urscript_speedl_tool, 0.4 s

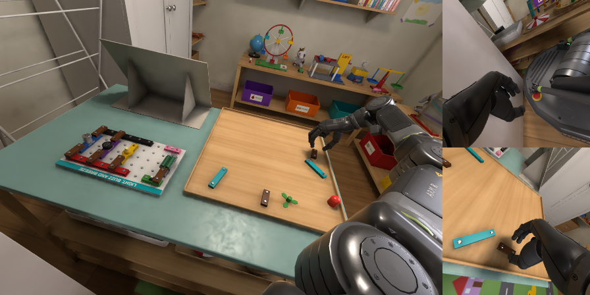R 453 429 549, 0 100 0, -91 0 42, 30, tips 15 24 124, 24 70 125, 6 70 125, -10 40 66, -22 39 60. L -139 805 -315, 8 99 15, 21 13 -97, 31, tips 15 -23 124, 21 -70 126, 4 -70 125, -12 -71 122, -28 -73 109. Base. Head -45 34. Camera 1244, 9 66 74, 99 -14 0

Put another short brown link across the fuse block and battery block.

speedl(in_tool([-0.002, -0.003, 0.074, 0.00, 0.00, 0.00]), a=5) # right
rq_move(181) # right
set_thumb([0.000, 0.005, 0.000]) # right
set_index([-0.001, -0.005, 0.000]) # right
set_middle([0.000, -0.005, 0.000]) # right
set_ring([0.000, 0.000, 0.000]) # right
set_little([0.000, 0.000, 0.000]) # right
speedl(in_tool([0.000, 0.000, 0.000, 0.00, 0.00, 0.00]), a=5) # left
rq_move(173) # left
set_thumb([0.000, 0.000, 0.000]) # left
set_index([0.000, 0.000, 0.000]) # left
set_middle([0.000, 0.000, 0.000]) # left
set_ring([0.000, 0.000, 0.000]) # left
set_little([0.000, 0.000, 0.000]) # left
set_base([0.000, 0.000, 0.000])
set_head([0.00, 0.00])
